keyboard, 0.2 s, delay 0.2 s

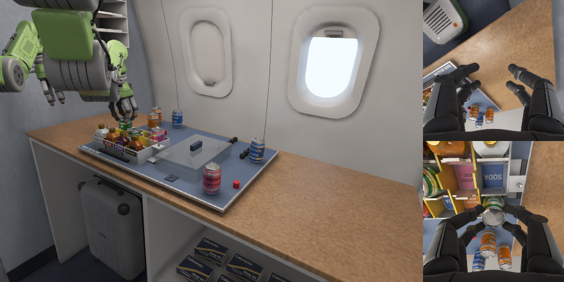R -342 315 977, 5 100 7, -85 0 53, 33, tips 19 -24 146, 18 25 146, -18 24 146, -18 -24 146. L -629 263 1011, 16 98 8, -46 0 89, 51, tips 18 33 147, 18 -33 147, -18 -32 147, -18 33 147. Base. Camera 435, 2 38 93, 100 -5 0

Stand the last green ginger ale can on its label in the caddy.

R> f1 x15 thumb 0 -3 1 index 0 5 2 middle 0 5 2 ring 0 -5 2
